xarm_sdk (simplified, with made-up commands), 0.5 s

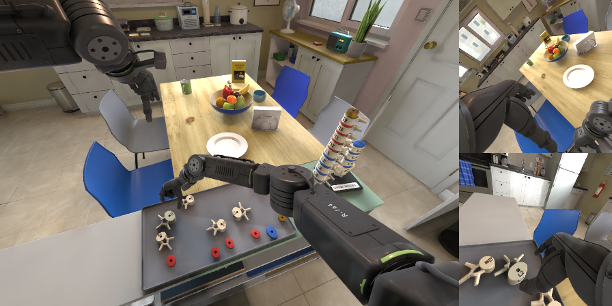R 507 150 74, -39 20 -90, 47 88 -1, 35, tips 13 7 105, 13 72 105, 5 37 62, -8 34 56, -18 33 50. L 556 121 434, 0 0 -100, -100 0 0, 81, tips 13 10 103, 18 -89 104, 3 -90 105, -11 -90 102, -24 -88 86. Base. Head -8 44. Camera 136 -10 663, 71 -10 -70, -14 -99 0
right.set_servo_cartesian([506.6, 150.4, 74.0, -179.7, -26.3, 151.8])
right.set_gripper_position(371)
right.move_thumb(12.7, 6.6, 104.7)
right.move_index(12.7, 71.9, 105.3)
right.move_middle(5.5, 36.8, 62.4)
right.move_ring(-8.5, 33.8, 55.6)
right.move_little(-17.9, 32.7, 50.0)
left.set_servo_cartesian([555.7, 121.0, 434.4, 179.9, 0.0, -90.0])
left.set_gripper_position(850)
left.move_thumb(12.6, 10.4, 103.3)
left.move_index(17.7, -89.1, 104.2)
left.move_middle(3.4, -89.6, 105.2)
left.move_ring(-10.5, -90.1, 102.1)
left.move_little(-23.7, -87.9, 85.7)
base.move(0.0, 0.0, 0.0)
head.move(-8.0, 44.0)

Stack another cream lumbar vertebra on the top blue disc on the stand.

right.set_servo_cartesian([498.5, 153.7, 63.6, -180.0, -25.9, 153.8])
right.set_gripper_position(372)
right.move_thumb(12.8, 6.4, 104.7)
right.move_index(12.0, 72.5, 105.3)
right.move_middle(5.5, 36.8, 62.5)
right.move_ring(-8.5, 33.9, 55.5)
right.move_little(-18.1, 32.7, 50.2)
left.set_servo_cartesian([555.5, 121.1, 434.4, 179.9, 0.0, -90.0])
base.move(0.0, -0.1, 0.0)
head.move(-8.1, 43.9)
